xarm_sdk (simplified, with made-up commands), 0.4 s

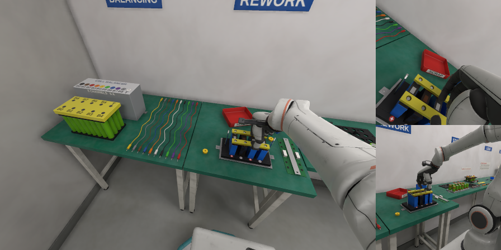R 522 -12 131, 3 -2 -100, 100 -3 4, 20, tips 24 37 155, 24 95 157, 8 62 105, -14 57 94, -30 55 85. Base. Camera 22 175 626, 72 16 -67, 22 -98 0
arm.set_servo_cartesian([522.3, -11.5, 130.7, 177.9, 1.4, 88.0])
arm.set_gripper_position(123)
arm.move_thumb(23.5, 37.3, 154.5)
arm.move_index(24.0, 94.7, 156.5)
arm.move_middle(8.3, 62.0, 105.1)
arm.move_ring(-14.0, 56.9, 93.6)
arm.move_little(-30.0, 55.4, 84.6)
base.move(0.0, 0.0, 0.0)

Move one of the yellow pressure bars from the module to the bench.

arm.set_servo_cartesian([522.5, -9.9, 124.3, 178.0, 0.5, 87.7])
arm.set_gripper_position(120)
arm.move_thumb(23.5, 38.0, 154.8)
arm.move_index(23.8, 94.8, 156.8)
arm.move_middle(8.3, 62.3, 105.3)
arm.move_ring(-14.1, 57.0, 93.0)
arm.move_little(-30.1, 55.9, 84.1)
